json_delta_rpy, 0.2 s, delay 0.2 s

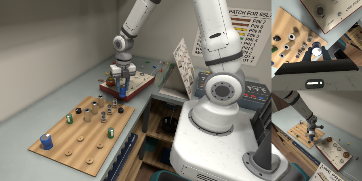R 465 -64 126, -1 1 -100, -72 -70 0, 34. Base. Camera 174 556 537, 29 -80 -52, -93 -37 6

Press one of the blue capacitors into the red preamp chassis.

{"arm": {"position": {"x": 7.1, "y": -24.1, "z": 2.3}, "rotation": {"roll": 0.1, "pitch": 0.2, "yaw": -8.3}, "grip": 0.22}}
